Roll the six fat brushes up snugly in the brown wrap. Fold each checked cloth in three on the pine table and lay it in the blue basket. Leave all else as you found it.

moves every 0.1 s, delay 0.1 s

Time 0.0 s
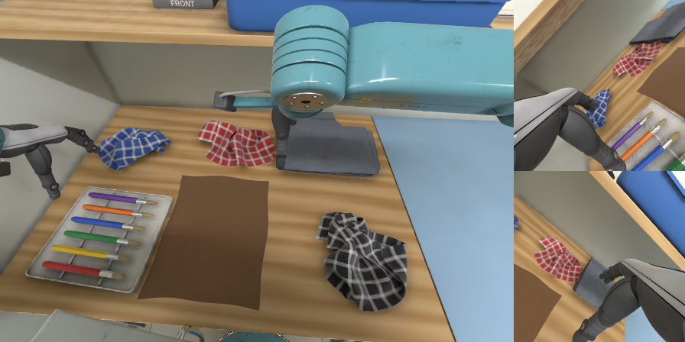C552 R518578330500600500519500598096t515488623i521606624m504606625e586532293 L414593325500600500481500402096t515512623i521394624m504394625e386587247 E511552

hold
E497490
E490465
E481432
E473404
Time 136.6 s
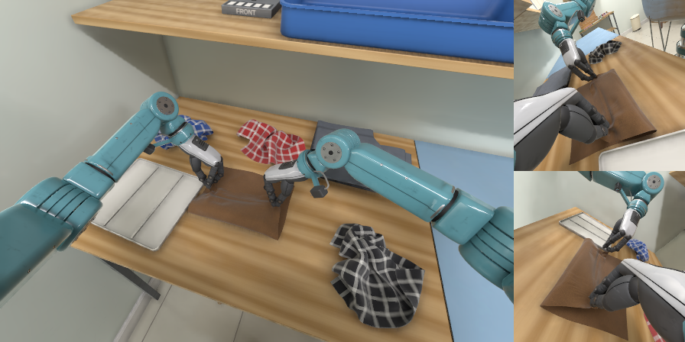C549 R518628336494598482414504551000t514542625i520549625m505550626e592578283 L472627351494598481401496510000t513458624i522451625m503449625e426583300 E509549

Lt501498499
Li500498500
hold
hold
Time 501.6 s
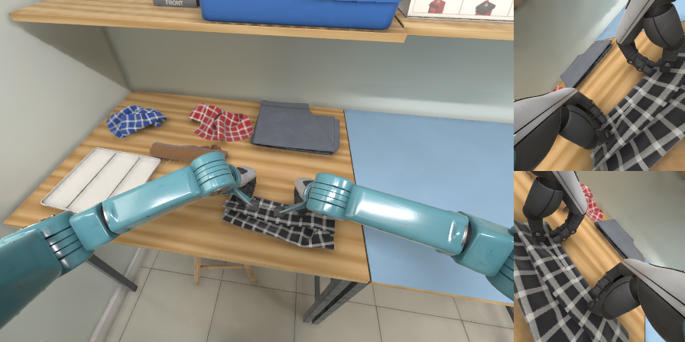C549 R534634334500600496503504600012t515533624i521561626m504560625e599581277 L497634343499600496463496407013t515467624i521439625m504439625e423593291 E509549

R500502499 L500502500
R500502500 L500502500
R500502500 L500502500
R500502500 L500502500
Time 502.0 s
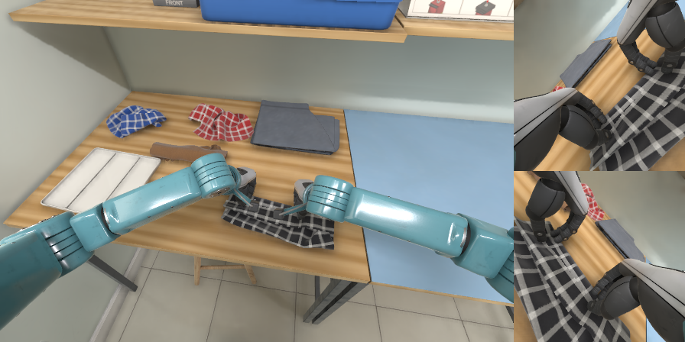C549 R534635333500600496503504600012t515533624i521561626m504560625e599581277 L497635343499600496463496407013t515467624i521439625m504440625e423593291 E509549

R500502500 L500503500
R500502500 L500503500
R500502499 L500502500
R500502499 L500502500
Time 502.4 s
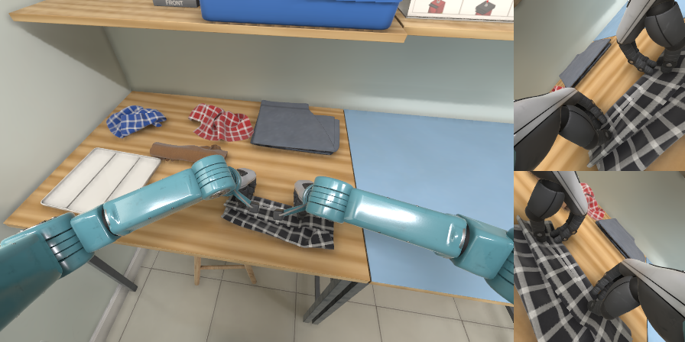C549 R534636333500600496503504600012t515534624i521561626m504560625e599581277 L497636343499600496463496407013t515467624i521439625m504440625e423593290 E509549

R500502500 L500503500m500499500
Lm500498501
Rt499499500
Li500500501
R500502500
Rt500496501i500502500m500502500 L499502499t500503501i500498501m500495502
R500502498 Li500497500
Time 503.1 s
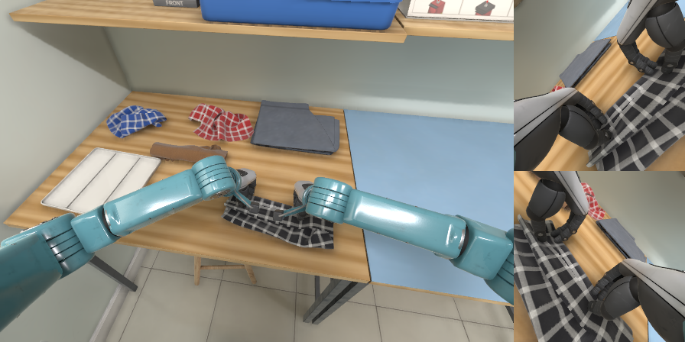C549 R534636333500600496503504600013t515533624i521562626m504561625e598581277 L497636343499600497463497407014t515468624i521439626m504439625e423594290 E509549

R501502497t500493501i500504500m500504500 L499502498t500503500i500495500m499493501
R501502497t500492501 L499502498t500502500i500495500m499493501
R500502497t500490500i500504500m500504500 L499502498t500503500i500494500m499492501
R500502497t500491500m500503500 L498502498i500495500m500493501
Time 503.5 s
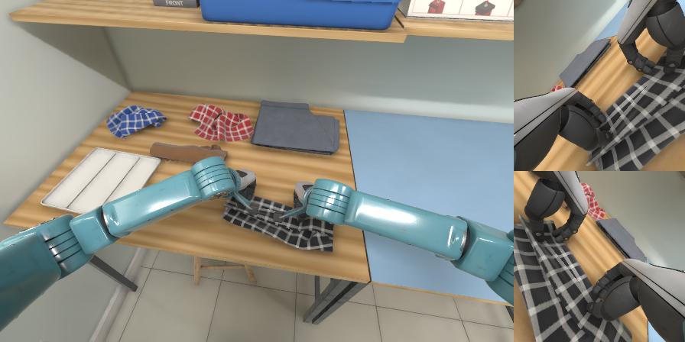C549 R533636332500600496503504600023t516528624i521566626m504566625e599582277 L497636342499600497463496407022t515471625i521434625m504434625e422594290 E509549

R501502497t499491500i500504500m500504500 Lt500504500i500494500m500492501
R501502497t499491500m500503500 L499502499i500495500m500493501
R500502497t498491500i500505500m500505500 L499502499t500504500i500494500m500492501
R500502496t498492500 L498502498
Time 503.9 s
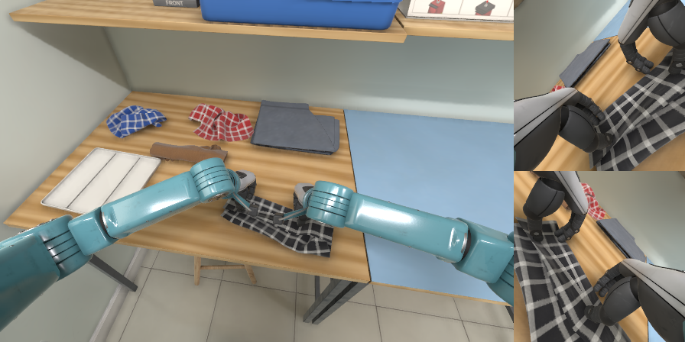C549 R533636331500600496503504600034t516521624i521570626m504570625e599582276 L497636341499600497463496407031t515475624i521429625m504429625e422594290 E509549

R501502496t498491500i500504500m500504500 Lt500504500i500495500m500492501
R501502497 L498502499t500503500
R501502497t498491500i500504500m500504500 L498503499t500504500i500496500m500493501
R501502497 L498502499
